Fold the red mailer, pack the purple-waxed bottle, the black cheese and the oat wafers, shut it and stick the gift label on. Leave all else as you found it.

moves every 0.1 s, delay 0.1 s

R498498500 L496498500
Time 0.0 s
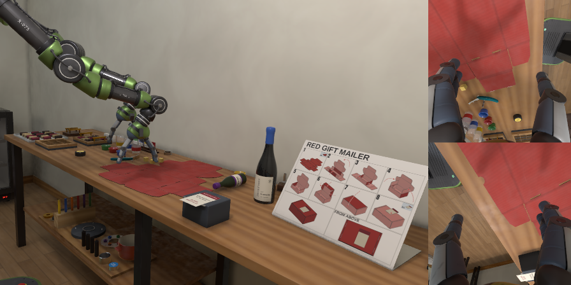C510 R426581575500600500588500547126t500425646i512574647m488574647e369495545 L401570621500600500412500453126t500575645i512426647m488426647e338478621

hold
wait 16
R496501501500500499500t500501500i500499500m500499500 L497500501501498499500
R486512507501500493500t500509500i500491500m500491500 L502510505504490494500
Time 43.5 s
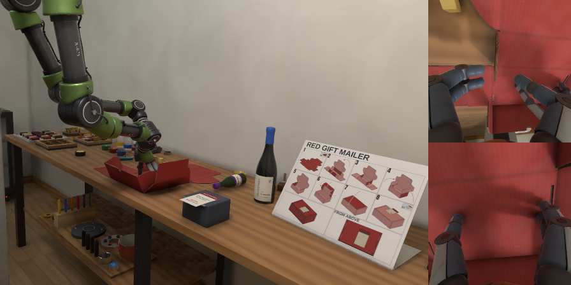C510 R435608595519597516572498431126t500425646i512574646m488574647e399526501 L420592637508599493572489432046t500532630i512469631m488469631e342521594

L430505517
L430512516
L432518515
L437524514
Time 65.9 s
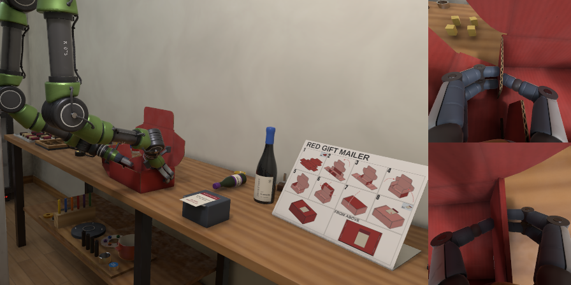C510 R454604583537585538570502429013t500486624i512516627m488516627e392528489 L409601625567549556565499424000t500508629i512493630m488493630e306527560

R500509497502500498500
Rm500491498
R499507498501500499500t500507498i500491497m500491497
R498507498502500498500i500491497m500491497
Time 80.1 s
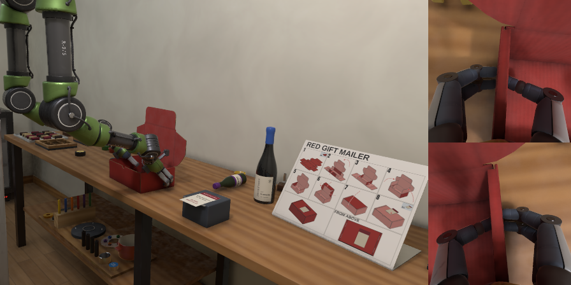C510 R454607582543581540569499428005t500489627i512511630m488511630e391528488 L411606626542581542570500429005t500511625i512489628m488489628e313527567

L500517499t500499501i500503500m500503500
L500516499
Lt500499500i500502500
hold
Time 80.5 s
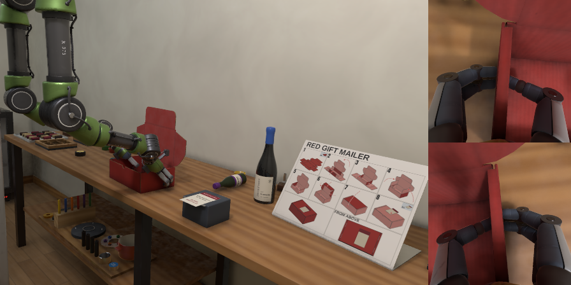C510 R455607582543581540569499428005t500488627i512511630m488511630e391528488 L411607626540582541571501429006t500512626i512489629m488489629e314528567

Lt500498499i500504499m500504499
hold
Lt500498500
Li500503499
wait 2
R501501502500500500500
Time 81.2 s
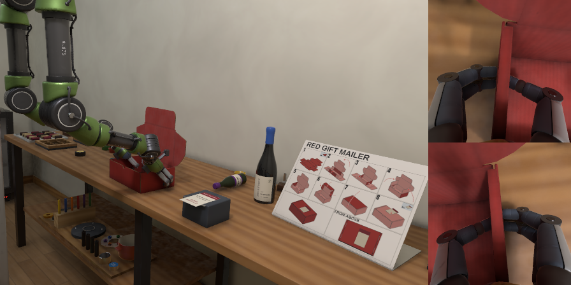C510 R455607582543581540569499428005t500488627i512511630m488511630e391528488 L411607626540582541571501429005t500512627i512489629m488489629e314528568

hold
hold
hold
R501501501500500500500
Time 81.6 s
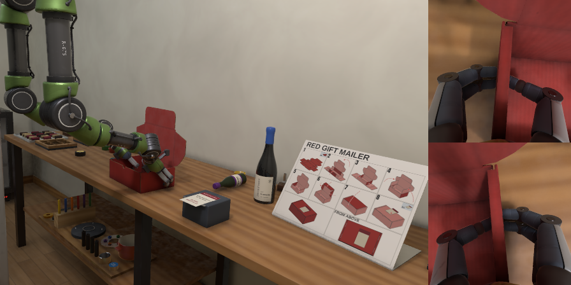C510 R454607582542582539569499428005t500488627i512511630m488511630e391528488 L411607626540582541571501429005t500512627i512489629m488489629e314528567

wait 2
R501501502500500500500
R501502502i500497499m500497499 L501513499i500502499m500503499
R500504501502499498500t500501500i500499500m500499500 L501510499t500499500i500501500m500501500
R499506501503499497500t500499500i500501500m500501500 L501506499t500501500i500499500m500499500
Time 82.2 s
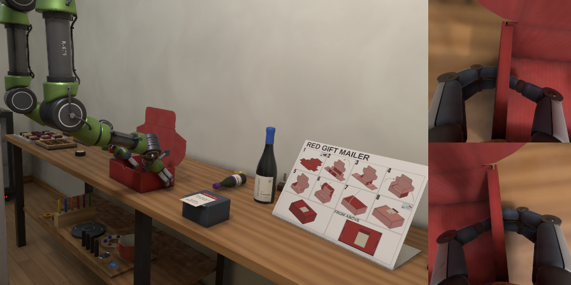C510 R454607582542582538569499428005t500488627i512511630m488511630e391528488 L411607626540582541571501429005t500512627i512489629m488489629e314528567

R499506501503499497500t500497500i500502500m500502500 L501505499t500503500i500498500m500498500
R499505500t500496500i500503500m500504500 L501504500t500504500i500497500m500497500
Rt500495500i500505500m500505500 L501503500t500505500i500495500m500495500
R500503499t500487501i500515500m500514500 L501502500t500513501i500486500m500486500
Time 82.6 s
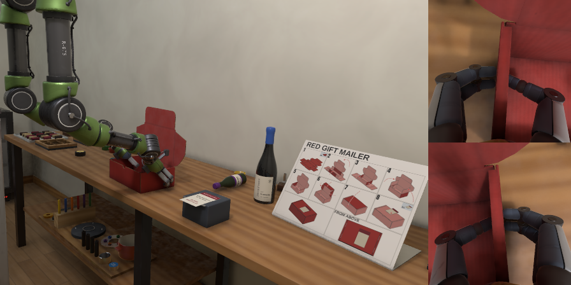C510 R454607582543581540570499428010t500486627i512513630m488514630e391528487 L411607626540582541570501429010t500514627i512487629m488487630e314528567

R500499499t500484502i500517500m500516500 L500498500t500515502i500484501m500484501
R499490499502500499500i500513500 L499489499t500512502
R495469496499500502500 L496469496498500501500t500507501i500493501
R491447492496500505500i500502500 L492448492495501504500m500497500
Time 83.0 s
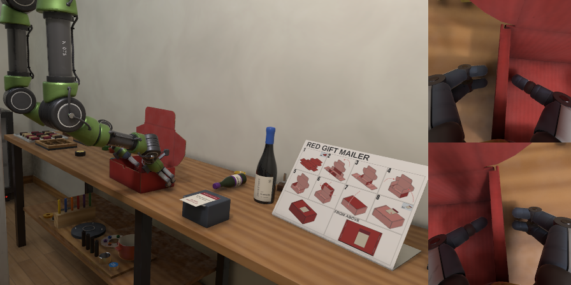C510 R455606582543581540570499428041t500471629i512529631m488528631e390528487 L411606626541581541570501429039t500529629i512472630m488472630e313528566

R489432486494500508500 L485432491493500507500
R490426480493500508500 L480426491492500508500
R492426475493500507500 L475426494493500507500
R495427473493500506500 L472427497494500506500
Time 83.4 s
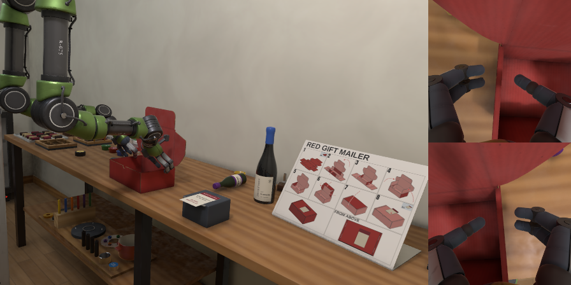C510 R452588579537585537570500429045t500469629i512531631m488531631e386527482 L408588624537586536570500428045t500532629i512469631m488469631e308527563

R496428471494500506500 L470428498495500506500
R497428470494500506500 L469428498495500506500
R497428469495500506500 L469428498495500506500
R496428469495500505500 L469428498495500506500
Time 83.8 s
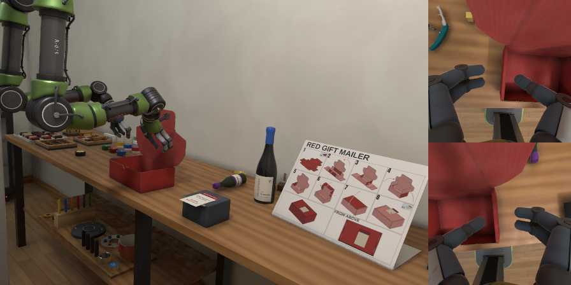C510 R450566570531590531570500429045t500468629i512531631m488531631e384527481 L399565623532590530570500428045t500532629i512469631m488469631e306527560

R496428469495500505500 L469428498495500506500
R497432471495500505500 L471433498495500506500
R498452478 L478452499
R499473487497500502500 L487473499
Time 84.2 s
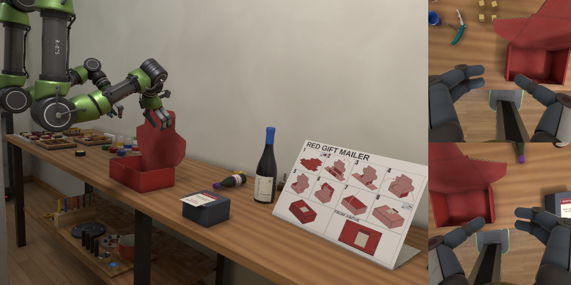C510 R449541560526593526570501429045t500468629i512531631m488531631e387528485 L389541622526593525570500428045t500532629i512469631m488469631e311527563

hold
hold
hold
hold
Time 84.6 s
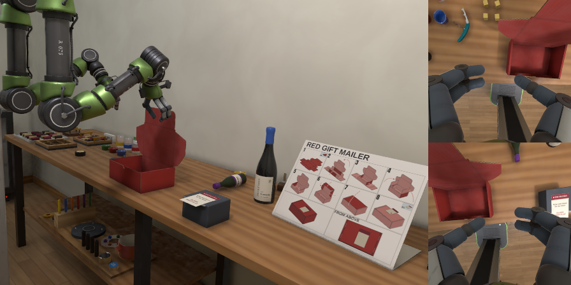C510 R449537558524594524570500429045t500468629i512531631m488531631e389528486 L387537622524594524570500428045t500532629i512469631m488469631e312527564

hold
R499500500 L500500500
hold
R499499501 L499500499
hold
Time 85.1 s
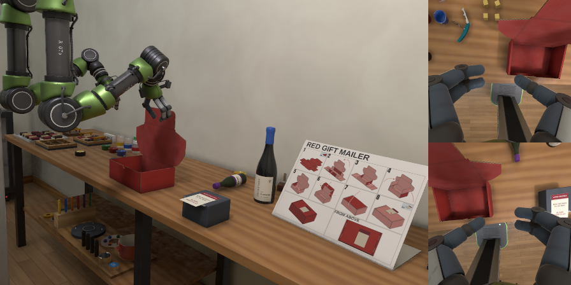C510 R449537558524594524570500429045t500468629i512531631m488531631e389528486 L387537622524594524570500428045t500532629i512469631m488469631e312527564

R499499500
hold
R499500499
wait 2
Lt500503503i500497503m500498503
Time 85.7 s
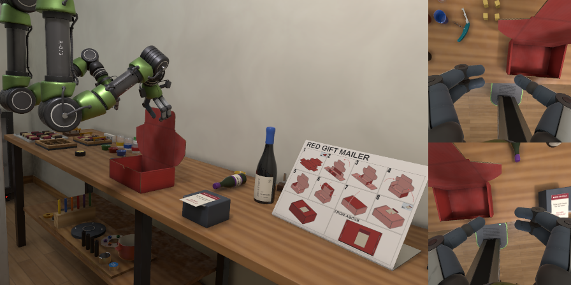C510 R449537558524594524570500429045t500468629i512531631m488531631e389528486 L387537622524594524570500428045t500532629i512469631m488469631e312527564

Lt500513512i500487511m500488511
Lt500528516i500472516m500472516
Lt500536512i500466512m500466512
Lt500526506i500472505m500471505
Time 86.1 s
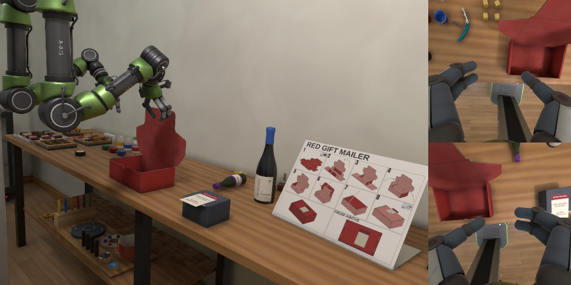C510 R449537558524594524570500429045t500468629i512531631m488531631e389528486 L387537622524594524570500428087t500552644i512448645m488449645e312527564

Lt500512501m500485500
Lt500506499i500494499m500494499
Lt500504499
hold
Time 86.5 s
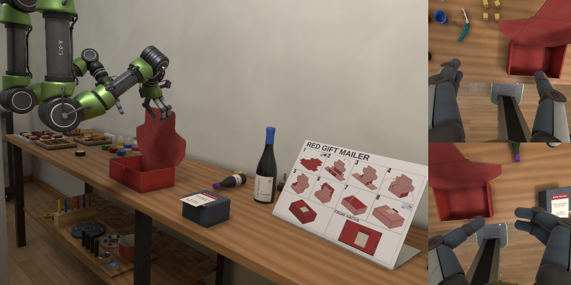C510 R449537558524594524570500429045t500468629i512531631m488531631e389528486 L387537622524594524570500428126t500573646i512427647m488427647e312527564

Rt500497503i500502503m500502503 Lm500499500
Rt500486511i500512511m500512511
Rt500471516i500528516m500528516
Rt500464512i500534512m500534512
Rt500475506i500528505m500528505
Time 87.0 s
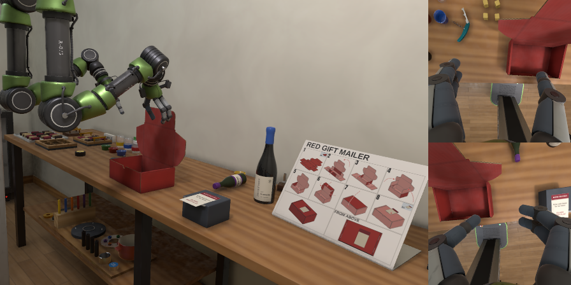C510 R449537558524594524570500429087t500447644i512551645m488552645e389528486 L387537622524594524570500428126t500575646i512426646m488426646e312527564

Ri500515500
Rt500494499i500507499m500507499
Rt500496499m500502500
hold
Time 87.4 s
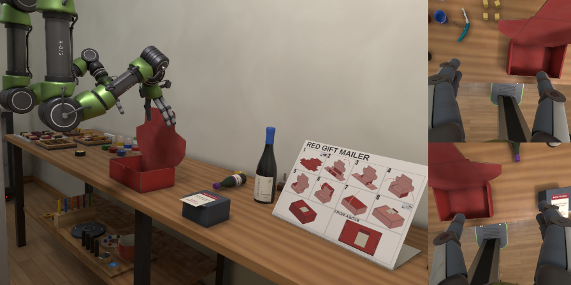C510 R449537558524594524570500429126t500428646i512573647m488573647e389528486 L387537622524594524570500428126t500575646i512426646m488426646e312527564

R499502499 L499501500
R499507499e500508500 L499507500e500508500
R499515499e500516500 L499515499e500516500
R499524499e500524500 L499524499e500524500
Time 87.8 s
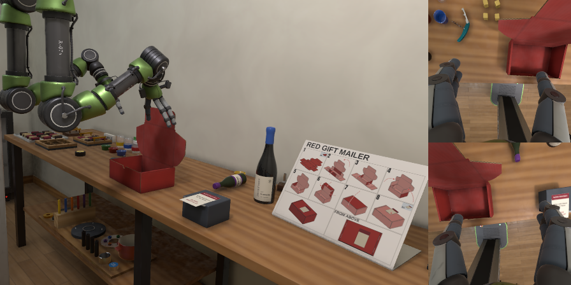C510 R449537558524594524570500429126t500425645i512574646m488574647e389528486 L387537622524594524570500428126t500575646i512426646m488426646e312528564

R499531500e498528499 L499531499e499527498
R499533500e498529499 L500533500e498529498
R499531499e499529499 L499532499e499529499
R499530499e499529499 L499530499e499529499
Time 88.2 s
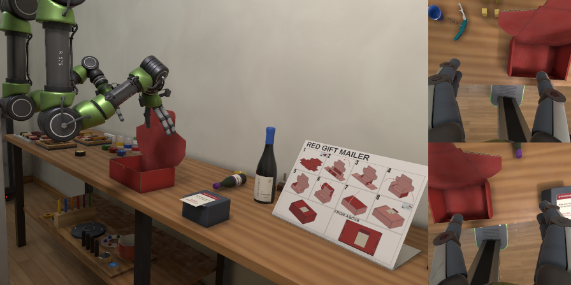C510 R449547558524594524570500429126t500425645i512574646m488574647e388538486 L387547622524594524570500428126t500575646i512426646m488426646e312538564

R499529499e500529500 L499529499e500529500
R499529499e500529500 L499529499e500529500
R499529499e500529500 L499528499e500529500
R499527499e501529501 L499527499e501529501
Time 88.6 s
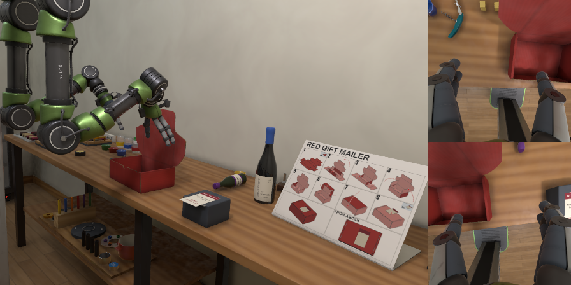C510 R449556558524594524570500429126t500425645i512574646m488574647e388545486 L387556622524594524570500428126t500575646i512426646m488426646e311544563

R499528499e501529501 L499527499e501529501
R499525500e502529502 L499525500e502530502
R500520500e504527503 L500520500e503528503
Re503519503 L500512500e503519503
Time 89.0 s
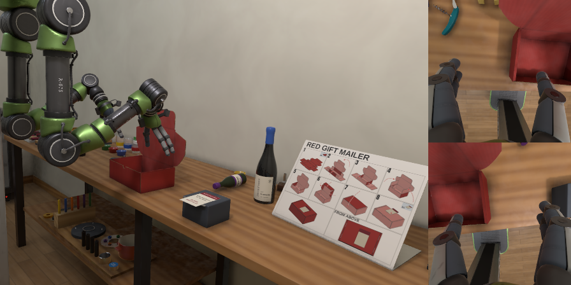C510 R449564558524594524570500429126t500425645i512574646m488574647e388554486 L386564622524594524570500428126t500575646i512426646m488426646e312554564

R500505499
hold
hold
hold
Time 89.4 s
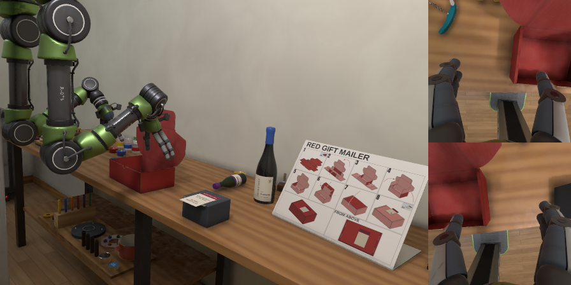C510 R449567558525594524570500429126t500425645i512574646m488574647e389558486 L387567622524594524570500428126t500575646i512426646m488426646e312558564

R522498491502506497500t500508500i500491500m500492500 L492505522499492500500t500491500i500509500m500509500
R546495482505511494500t500512500i500487500m500488500 L486510546498484501500t500488500i500513500m500513500
R566493473507515490500t500511500i500488500m500489500 L478513565497478501500t500489500i500512500m500512500
R573493471507515489500t500511499i500489499m500490499 L472514572497476502500t500490500i500511500m500511500
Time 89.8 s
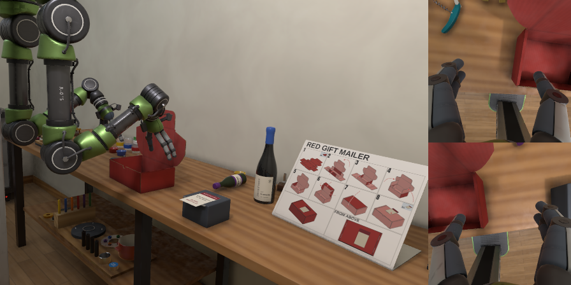C510 R454567556528593525567500426116t500432646i512565647m488566647e390558487 L385568627523594524574499433116t500568646i512435647m488434647e314558566

R575495477506512488500t500511500i500488500m500490500 L466513572497475502500t500489500i500512500m500512500
R575499488505508489500t500511500i500488500m500490500 L460513571498475502500t500489500i500512500m500511500
R569505511504502491500t500512500i500489500m500489500 L454512568498475502500t500490500i500512500m500511500
R562512534504495493500t500504500i500495500m500490500 L450512565498475501500t500490500i500505500m500505500
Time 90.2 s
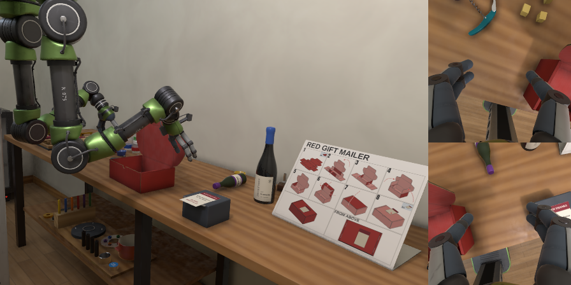C510 R481566549542587527556499417086t500448646i512549646m488552647e399558491 L374573652514596525590499457085t500553646i512451647m488450647e319558575

R556516552503491496500t500504500i500496500m500496500 L446511562498476501500t500496500i500505500m500505500
R553518561502489497500t500501500i500499500m500501500 L443510559497476501500t500496500m500504500
R551518564501489498500t500505500i500496500m500499500 L439509555497476501500t500499500i500502500m500501500
R550518564500489499500t500503500i500499500m500498500 L436509551498477501500t500495499i500504500m500504500
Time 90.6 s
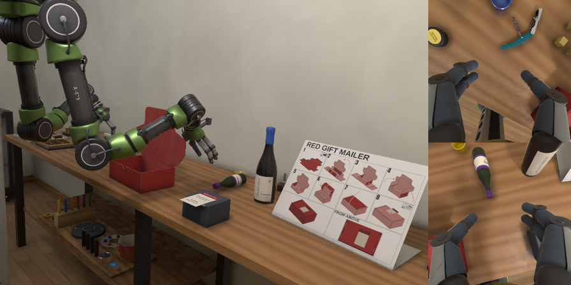C510 R499570564543584533562499422076t500452646i512545646m488547647e415555500 L357577671506597525598498482073t500546646i512456647m488456647e319557584

R548518562499490501500t500503500i500497500 L432508547498477501500t500499500i500501500m500501500
R545517560499491503500t500500499i500501500 L429507543498478501500t500495500i500504500m500505500
R542514557498492504500t500499500 L426506538498478501500t500501500i500499500m500499500
R536511552498493504500t500499500i500501500 L428505533498479501500t500501500m500499500
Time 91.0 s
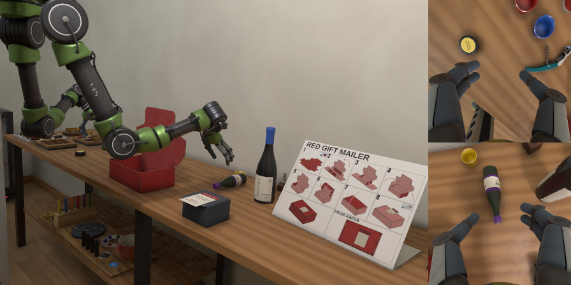C510 R514577584538585536570499429071t500455645i512543646m488545647e433546512 L336580686500597522600499506066t500542646i512459647m488459647e316556592

R524507537 L446503523498484501500
R512503521 L469502512499491501500
L487500504
hold
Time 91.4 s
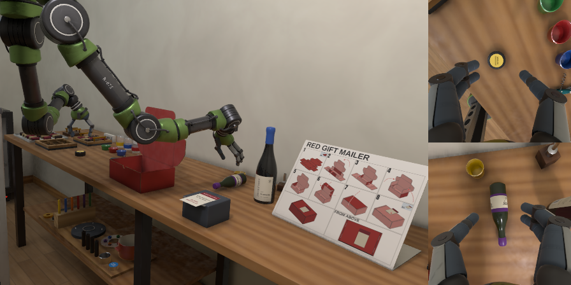C510 R521579595534587536573500432073t500454645i512544646m488544647e441538518 L320581693496598520598499522069t500544646i512458647m488457647e313554597

hold
hold
R502516502500499500500
R504533504
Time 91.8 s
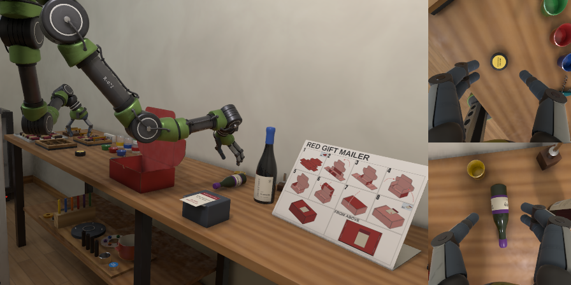C510 R522579596534587537574500432073t500454645i512544646m488544647e442538519 L319581693496598520597500523069t500544646i512458647m488457647e313554597

R505546505
R505550505
R504547504
R503542504t500504500i500496500m500496499
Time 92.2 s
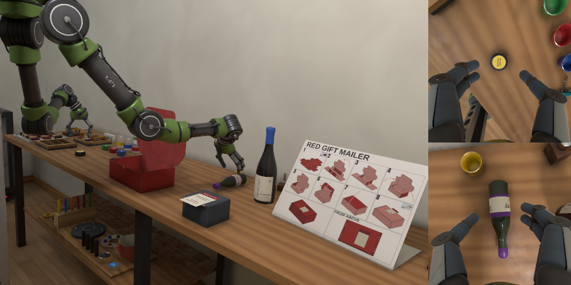C510 R523591597533587537574500433073t500454645i512544646m488544647e444536520 L319581693495598520597500523069t500544646i512458647m488457647e313554597

R503534503t500505500i500495500
R502527502t500505500i500495500m500495500
R501516500t500501500i500499500m500499500
Rt500506499i500495500m500495500
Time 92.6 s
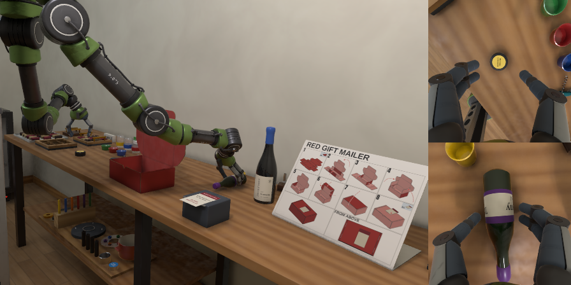C510 R525604599534587537574500433064t500459645i512540646m488540646e448531523 L319581693495598520597500523069t500544646i512458647m488457647e313554597

Rt500503500i500497500m500497500
Rt500506500i500495500m500495500
R499499499t500503500
Rt500505500i500495500m500495500
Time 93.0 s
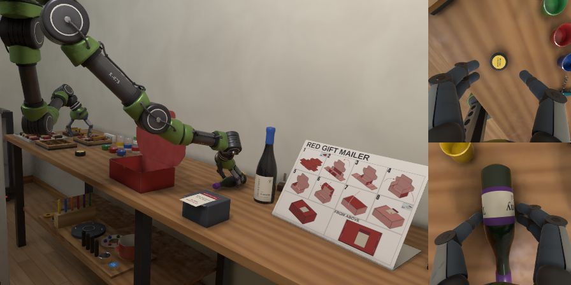C510 R525605599534587537574500433056t500463645i512536646m488537646e448531523 L319581693495598520597500523069t500544646i512458647m488457647e313554597

Rt500505500i500495500m500495500
Rt500500501i500495500m500495500
Rt500499500i500500501m500495500
Rm500495500
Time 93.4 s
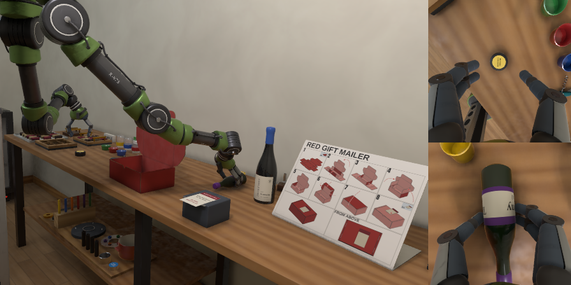C510 R525605599534587537574500433049t500466646i512532647m488531646e448531523 L319581693495598520597500523069t500544646i512458647m488457647e313554597

Rt500503499i500498499m500499500
Rt500512498i500491498m500494499
Rt500520495i500485496m500487497
Rt500523494i500483496m500484496
hold
Ri500481496m500482495
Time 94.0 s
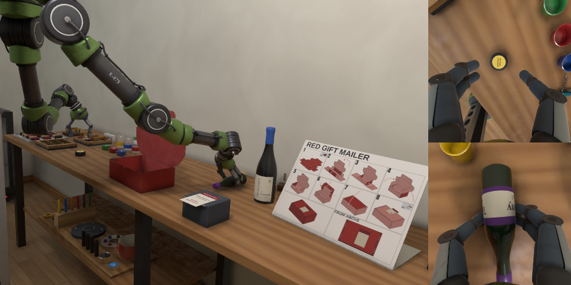C510 R525605599534587537574500433045t500468645i512531647m488529646e448531523 L319581693495598520597500523069t500544646i512458647m488457647e313554597

Rt500521494
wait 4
R499498498
hold
hold
hold
R499488498
R499476498
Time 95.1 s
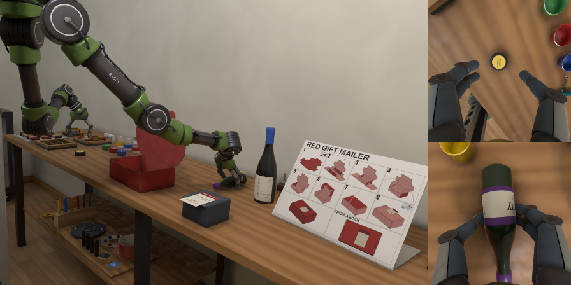C510 R524605599534587537574500433045t500468645i512531647m488529646e448531523 L319581693495598520597500523069t500544646i512458647m488457647e313554597

R497460496501500500500
R494448494
R492441491
R492441490500499498500
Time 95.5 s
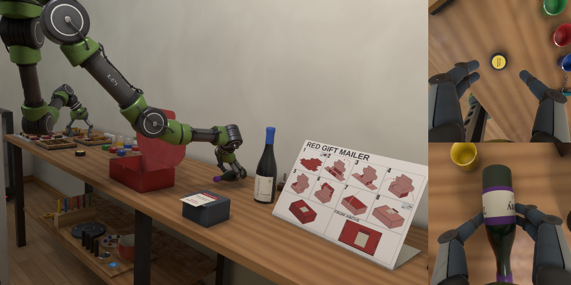C510 R524594598533586537574500433045t500468645i512531647m488529646e444536520 L320581693495598520597500523069t500544646i512458647m488457647e313554597

R490455484499494487500
R487472478498489475500
R483483472496485464500
R478483469495482459500
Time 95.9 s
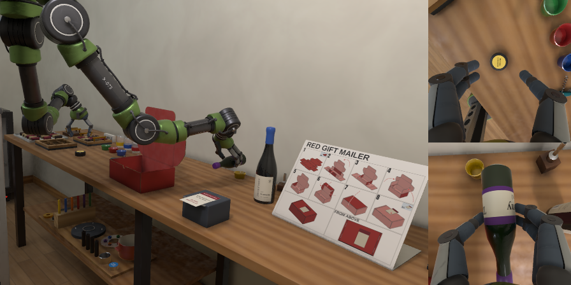C510 R521581593543581539578488438045t500468645i512531647m488529646e435544514 L320581693495598520597500523069t500544646i512458647m488457647e313554597

R473478466494481458500
R469472464492481458500
R467469462489481459500
R466467461486481459500
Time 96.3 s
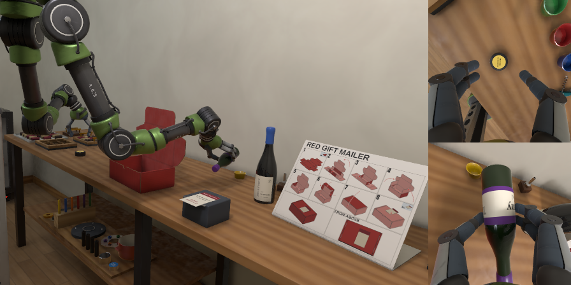C510 R515575584565562545576455453045t500468645i512531647m488529646e421552506 L319581693495598520597500523069t500544646i512458647m488457647e313554597

R467468461483480461500
R468469460481480462500
R468470460478480464500
R468471460476481465500
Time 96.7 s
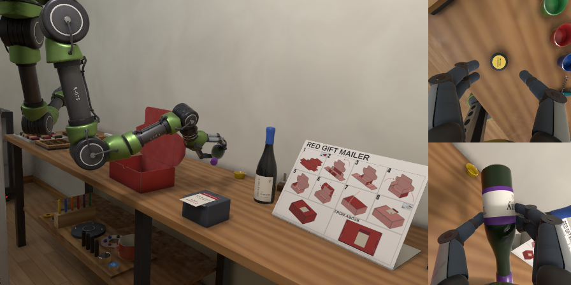C510 R505565572576538553556420478045t500468645i512531647m488529646e403557496 L319581693495598520597500523069t500544646i512458647m488457647e313554597

R467471461473481466500
R468471461471482468500
R468470461469482470500
R468471462468482471500
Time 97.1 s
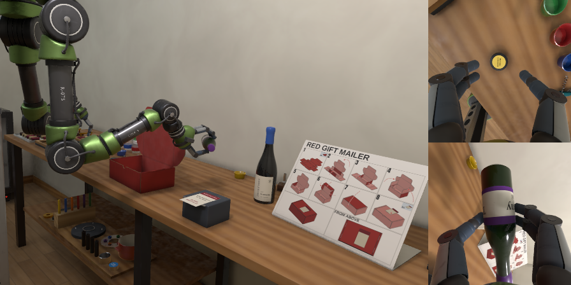C510 R494555559575524561519403516044t500468645i512531647m488529646e386558485 L319581693495598520597500523069t500544646i512458647m488457647e313554597

R468476467466481474500
R468481475465480476500
R468490488465479479500
R468498500465477481500
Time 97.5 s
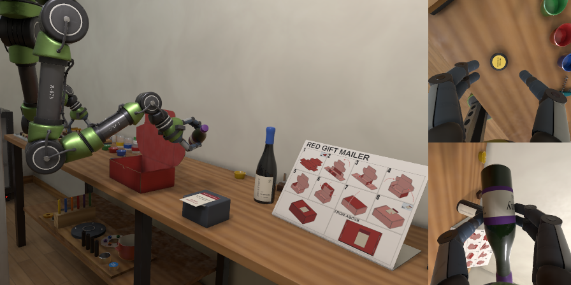C510 R484548549569527567485415550044t500468645i512531647m488529646e377557479 L319581693495598520597500523069t500544646i512458647m488457647e313554597

R468505512465474483500
R467510519465473485500
R467514523465472486500
R467516523465472487500
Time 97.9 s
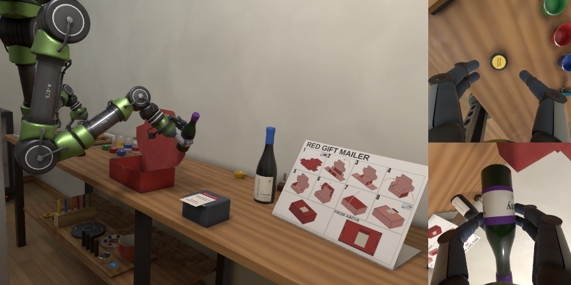C510 R475549552558539571458440567044t500468645i512531647m488529646e376556476 L319581693495598520597500523069t500544646i512458647m488457647e313554597

R468518523466471487500
R469518524466471487500
R469518525466471486500
R469517526466472485500
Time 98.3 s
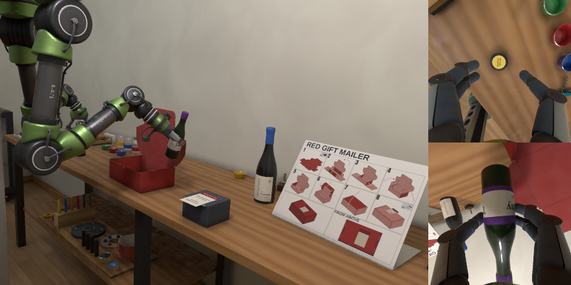C510 R464556561542561567427478565044t500468645i512531647m488529646e381557474 L319581693495598520597500523069t500544646i512458647m488457647e313554597

R468516525466472484500
R468516525466472484500
R469516524466473484500
R470516524466474483500
